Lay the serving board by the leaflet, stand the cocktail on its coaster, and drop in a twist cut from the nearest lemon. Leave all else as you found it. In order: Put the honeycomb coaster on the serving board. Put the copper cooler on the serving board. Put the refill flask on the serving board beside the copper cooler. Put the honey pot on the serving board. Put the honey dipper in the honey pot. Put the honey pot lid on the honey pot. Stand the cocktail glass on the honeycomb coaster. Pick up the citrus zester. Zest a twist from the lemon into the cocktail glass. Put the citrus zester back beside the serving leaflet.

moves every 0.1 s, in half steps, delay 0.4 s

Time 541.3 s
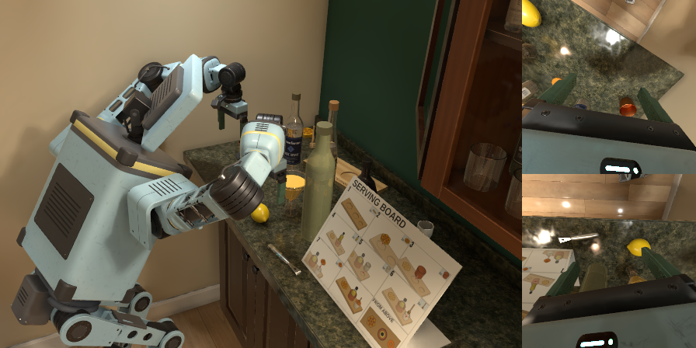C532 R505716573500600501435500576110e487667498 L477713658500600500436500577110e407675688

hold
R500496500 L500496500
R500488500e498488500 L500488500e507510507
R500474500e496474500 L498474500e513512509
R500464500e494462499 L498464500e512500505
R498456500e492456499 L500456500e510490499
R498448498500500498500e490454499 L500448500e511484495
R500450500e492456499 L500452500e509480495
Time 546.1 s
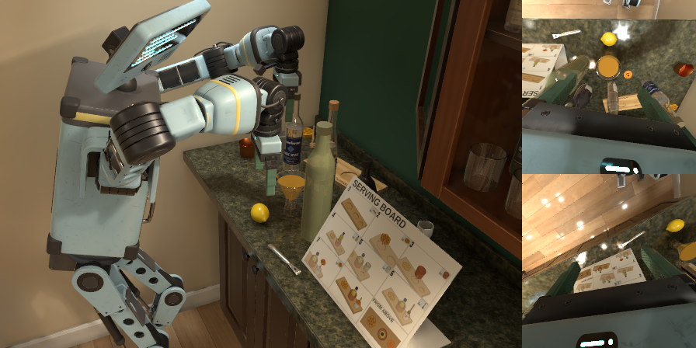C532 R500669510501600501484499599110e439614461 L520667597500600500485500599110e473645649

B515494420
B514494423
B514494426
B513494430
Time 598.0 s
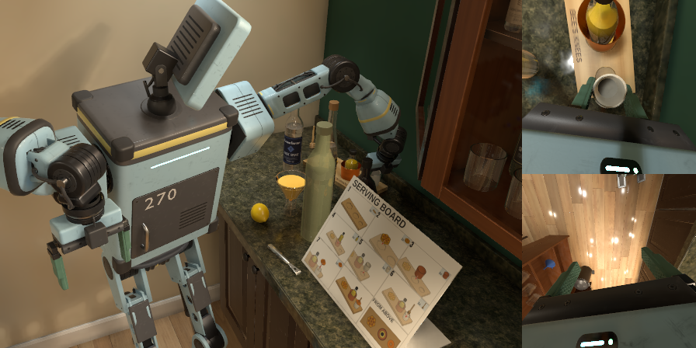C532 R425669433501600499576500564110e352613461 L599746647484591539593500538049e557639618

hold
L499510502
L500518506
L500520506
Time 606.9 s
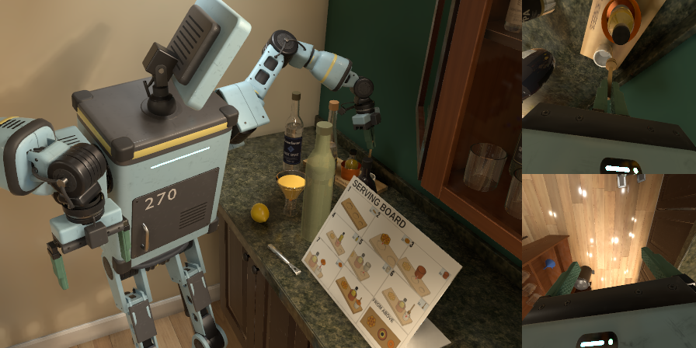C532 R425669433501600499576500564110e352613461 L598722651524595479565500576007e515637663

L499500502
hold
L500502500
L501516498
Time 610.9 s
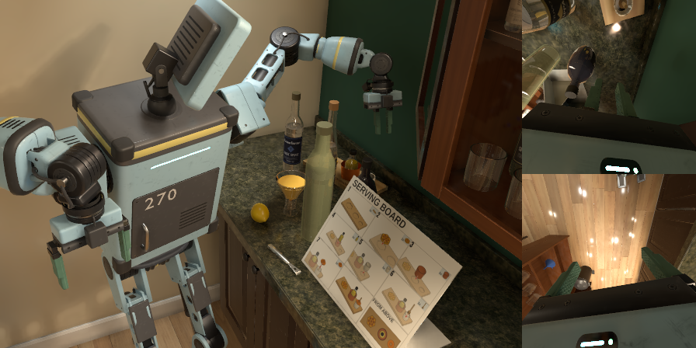C532 R425669434501600499576500564110e352614461 L598688621509595470599494511025e519633659

L467418454513528488500e489468483
L467422463517526489500e488462479
L469428468519526490500e499472478
L474440472519524494500e510486482
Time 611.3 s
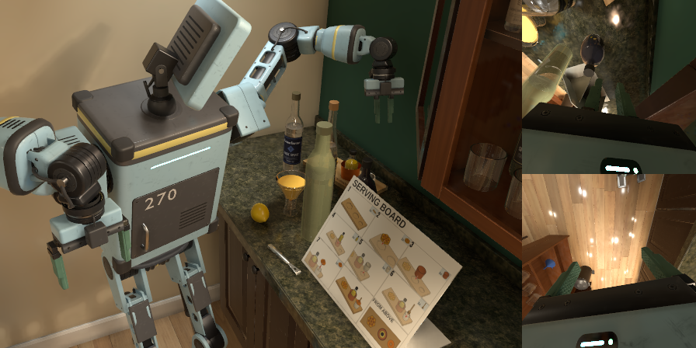C532 R425669433501600499576500564110e352614460 L592671608509596473598487487025e518627656

L482452474518520498500
L488468479515516499500
L491480484511512500500
L494490492
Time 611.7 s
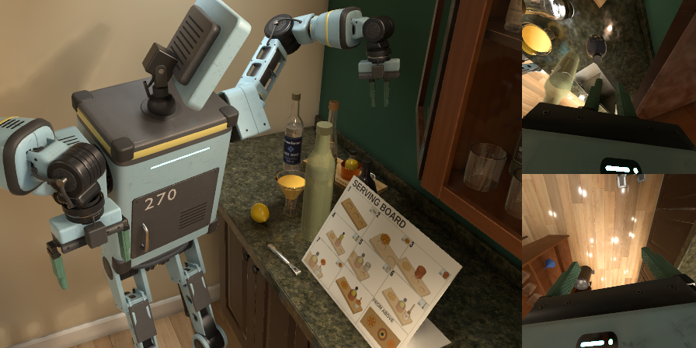C532 R425669433501600499576500564110e352614460 L585656600512598485592483466025e518621651

hold
hold
B499500501
B496498509
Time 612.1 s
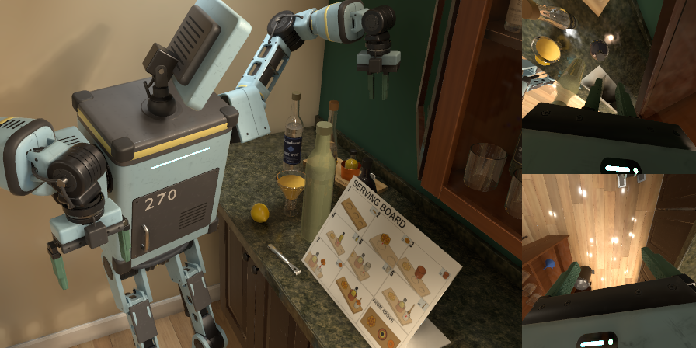C532 R425669433501600499576500564110e352614461 L583651597511599492589486457025e519617647

B492494524
B486489540
B481485553
L493496501 B478483562
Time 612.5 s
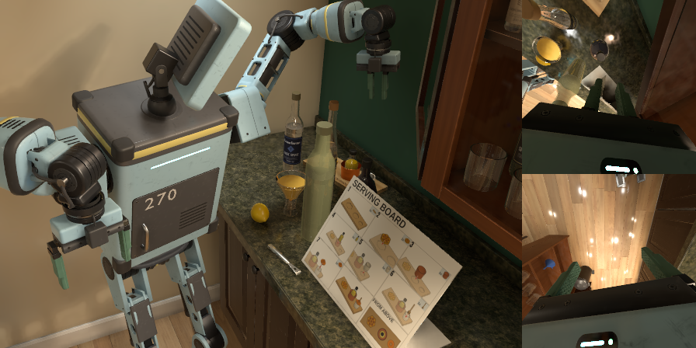C532 R426669434501600499576500565110e352614460 L583651598511599492589486458025e517617648

B477482567
B477482568
B479483562
B482486552
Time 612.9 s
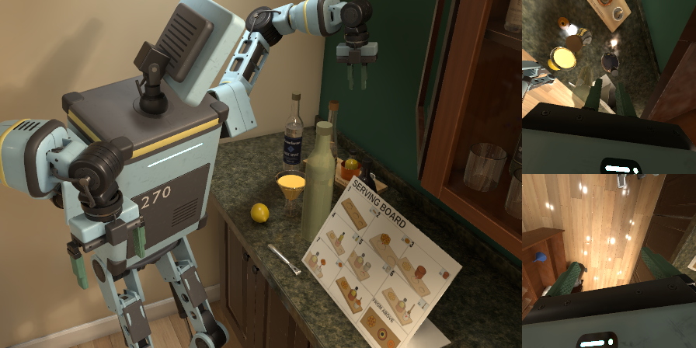C532 R435669436501600499565500576110e358614451 L565650623513599493595486471025e494617662

B486490540
B491494525
hold
hold
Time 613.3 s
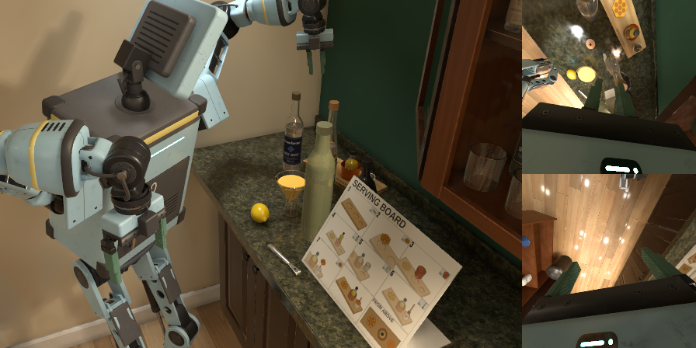C532 R445669441501600500550500587110e368614442 L539650649514599495598486490025e461617674

hold
hold
hold
hold
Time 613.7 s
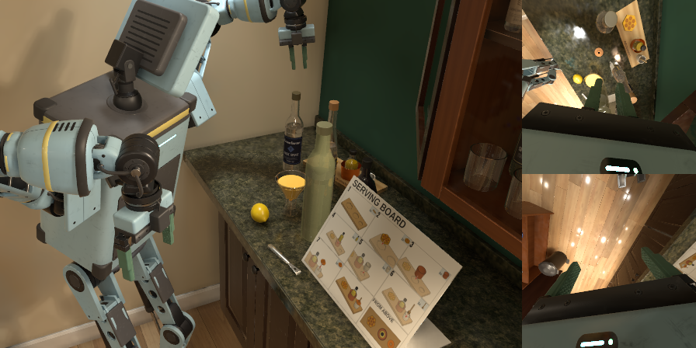C532 R448669443501600500546500589110e371614440 L532650654514599496599486494025e453617676

hold
hold
L501522501506502503500
L500546503513502506500
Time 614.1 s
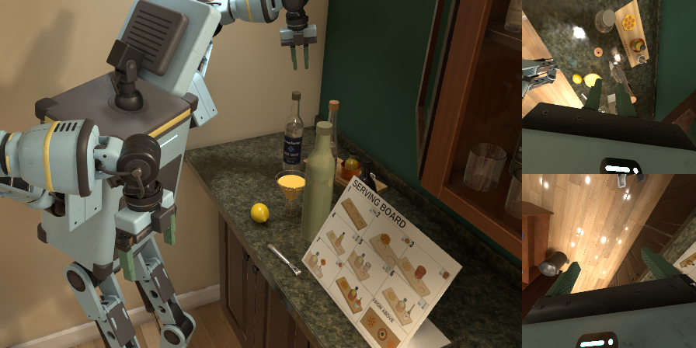C532 R448669443501600500546500589110e371614440 L532650654514599496599486494025e453617676

L500572503522504509500
L500590503527506509500e512496495
L501602501530510506500e515496492
L503602503533514503500e522498493
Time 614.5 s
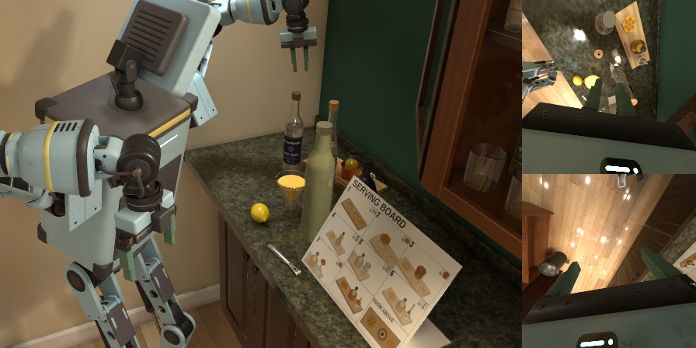C532 R448669443501600500546500589110e371614440 L532655655512599501599488492025e454618676

L506606503533516500500e529500491
L509602502532518494500
L511604499529522491500
L515602498526526489503
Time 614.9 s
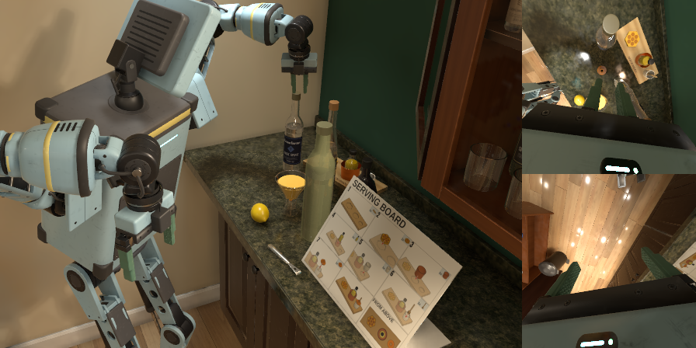C532 R448669443501600500546500589110e371614440 L532677655508597522598496483025e458617675

L515602498521528486500
L515602498518530486504
L514598499515532486500
L513592501511532488503
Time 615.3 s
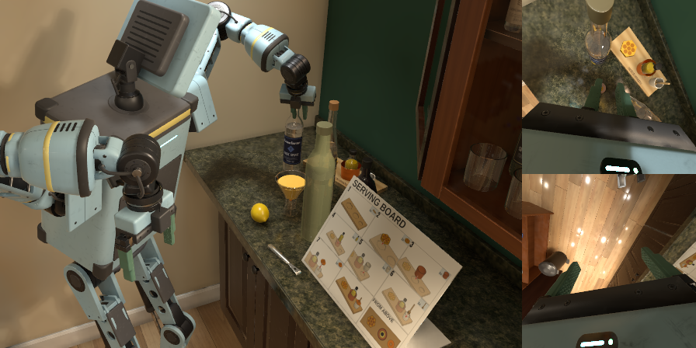C532 R448669443501600500546500589110e371614440 L534699655518589541594496466027e467619673

L511584499508534488500
L510572501505536488504
L507560498504538490500
L504548496502538491503
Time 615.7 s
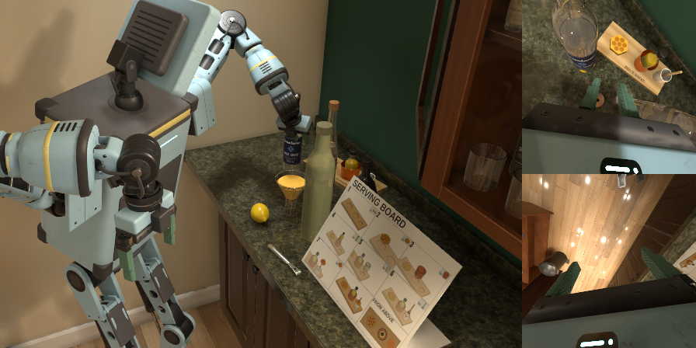C532 R448669443501600500546500589110e371614440 L537721655536582544583493445034e477627675

L504536493501536493500
L504528493501536496503
L502522491501538499500
L498518490503538500504
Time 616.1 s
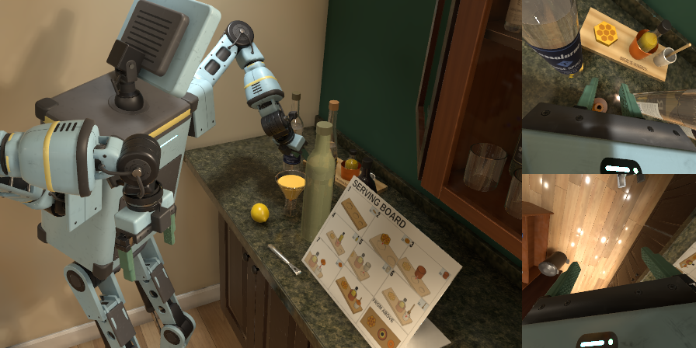C532 R448669443501600500546500589110e370614440 L538735654553578533564489424041e479635678

L495512488501538501500
L494510486502538504503
L491506486503536506500
L488506486505536507500
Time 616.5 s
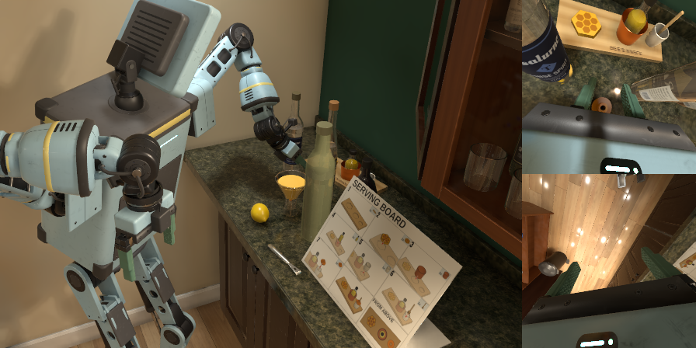C532 R448669443501600500546500589110e371614440 L538740652561577518540489409048e478635679

L487504488505536507500
L482502490505534510500
L480500493506534511500
L481500494508534512503
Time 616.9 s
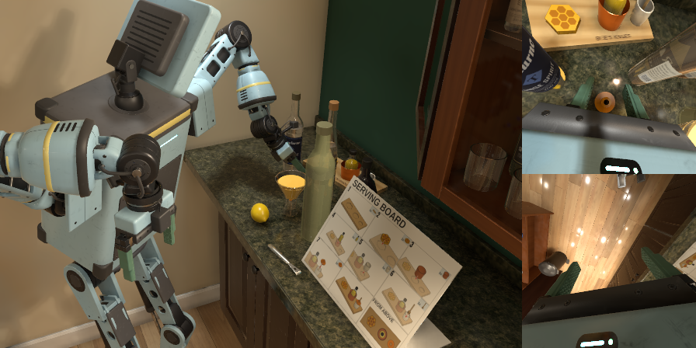C532 R448669443501600500546500589110e371614440 L536742649561579502514492401051e476632678

L481500497508530512500
L483500498509524511500
L484498499508520510500
L487500499506516508500
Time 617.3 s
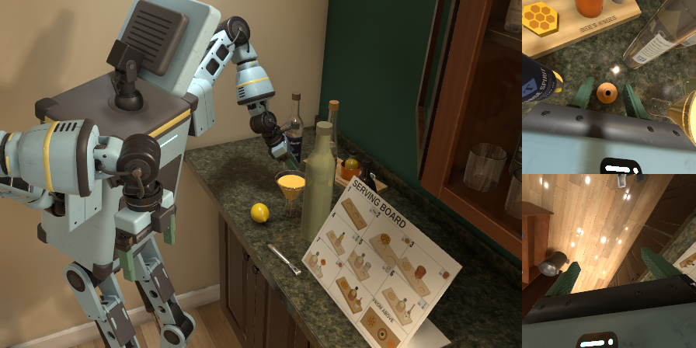C532 R448669443501600500546500589110e371614440 L532742647554584490488496401054e475628676

L494500500503510506500
L497500500
hold
hold
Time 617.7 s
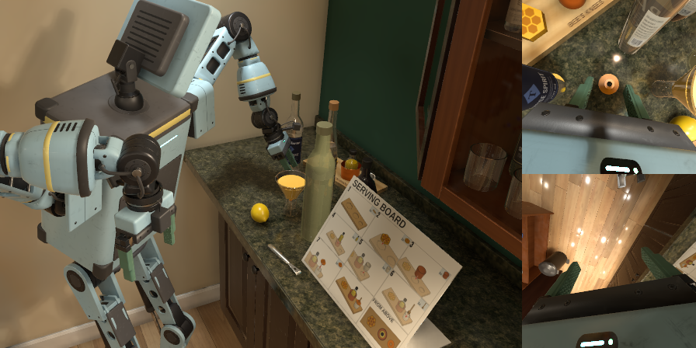C532 R448669443501600500546500589110e371614440 L528742647546588487473500404054e476623672

hold
hold
L501500499
hold
L501500499
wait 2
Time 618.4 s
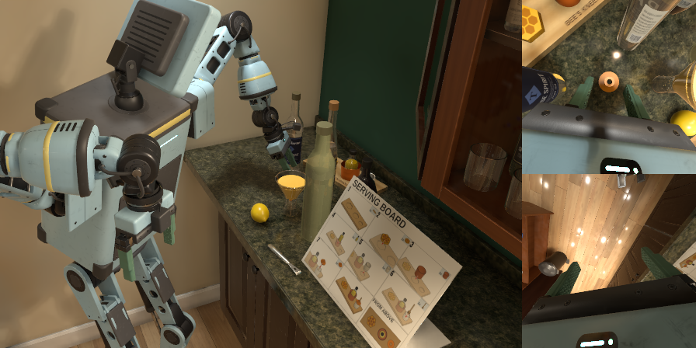C532 R448669443501600500546500589110e371614440 L528742647544589486471500404054e477623671

hold
L499516499
L497532497
L500542494
L504544496500498497500
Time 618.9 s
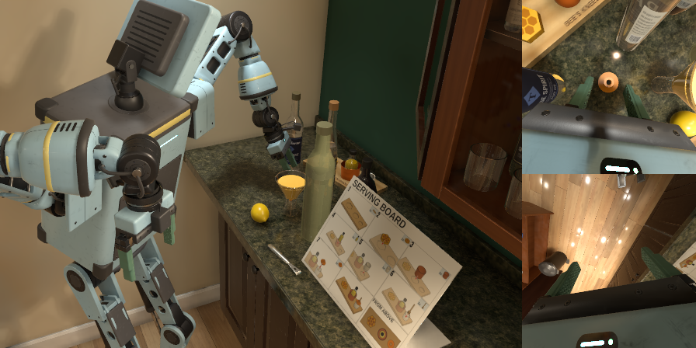C532 R448669443501600500546500589110e371614440 L528742647544589486471500404054e477623671

L507542495
L510536495500500500500
L511526497
L507520498
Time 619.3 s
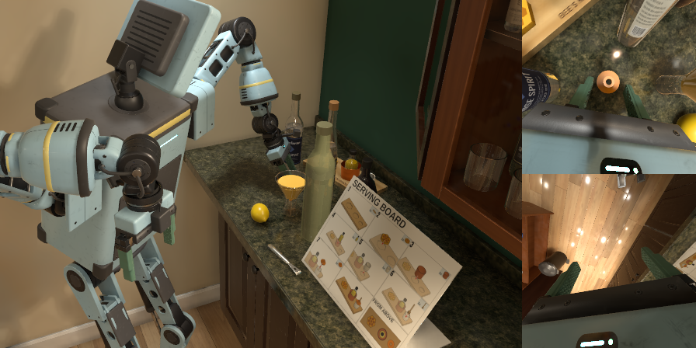C532 R448669443501600500546500589110e371614440 L528750646545588486471500404054e481631674

L503512500
hold
hold
L500500500500500500460
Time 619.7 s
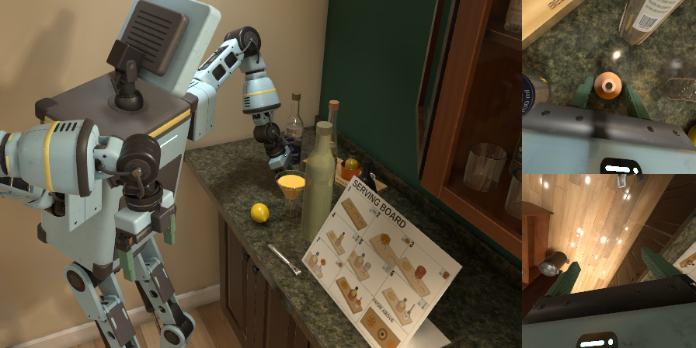C532 R448669443501600500546500589110e371614440 L530756645545588486471500404054e484637676

L501500499500500500460
L500500500500500500460
L500500500500500500466
hold
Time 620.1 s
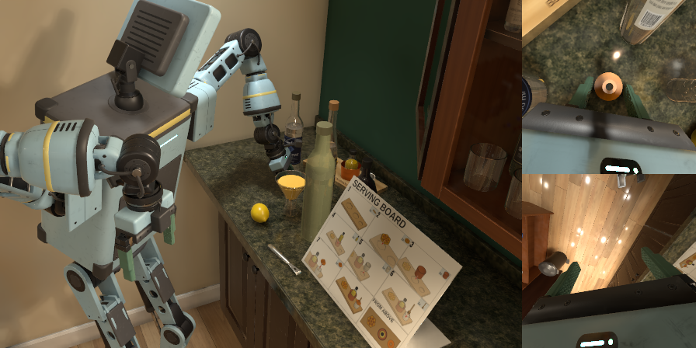C532 R448669443501600500546500589110e371614440 L530757645545588486471500404048e485638676

hold
L500496500
L500480497500502500500
L501462493500506500500
L502448483500514500500
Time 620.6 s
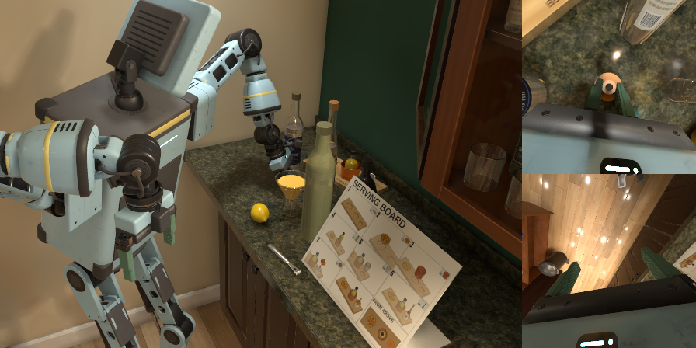C532 R448669443501600500546500589110e371614440 L530757645545588486471500404022e485638676

L502442474500522500500
L501436469500530500500
L500432467500534500500
L500432470501536501500
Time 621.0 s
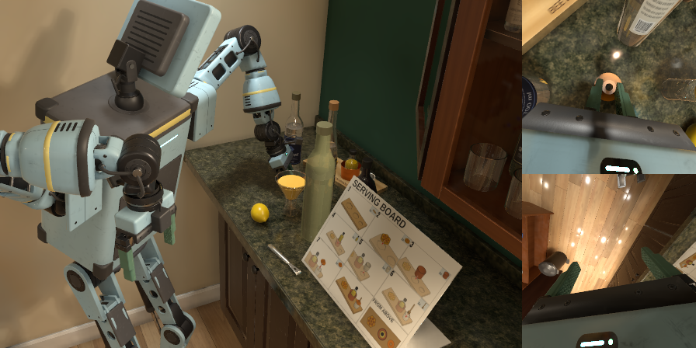C532 R448669443501600500546500589110e371614440 L530751644545588485468500405022e483631673

L503430476501536501500
L505428486500536500500
L507424493500534500500
L510418504500534500500e452474497
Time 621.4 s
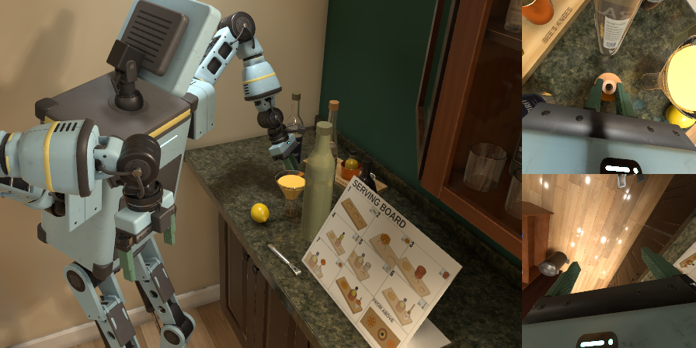C532 R448669443501600500546500589110e371614440 L530737638540588475447500415022e477619668

L518416513500534500500
L534420528500528500500
L552428541500518500500
L566450549500502500500
